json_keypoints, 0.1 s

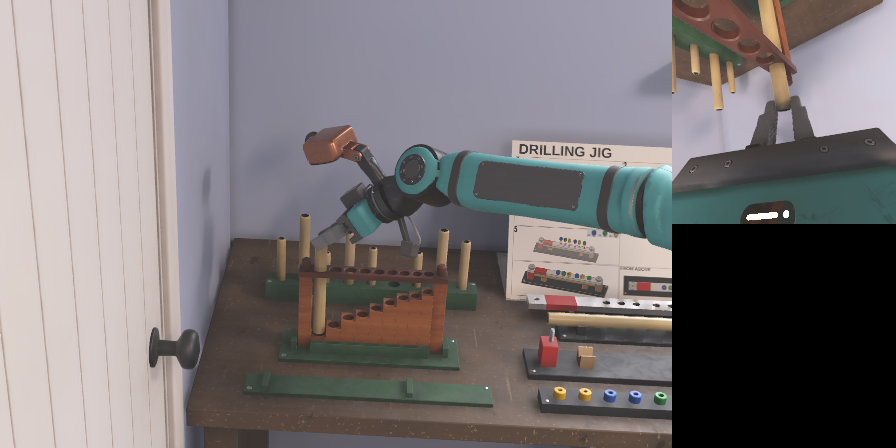R 805 -306 214, 76 -8 -65, 11 99 0, 19. Camera 376 1211 1008, 23 -87 -44, -96 -28 3
{"arm": {"points": [713.7, -295.9, 291.9, 802.4, -325.0, 214.0, 806.6, -286.1, 214.1]}}

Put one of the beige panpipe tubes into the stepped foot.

{"arm": {"points": [713.7, -296.1, 274.2, 803.4, -315.7, 196.2, 805.5, -295.7, 196.2]}}
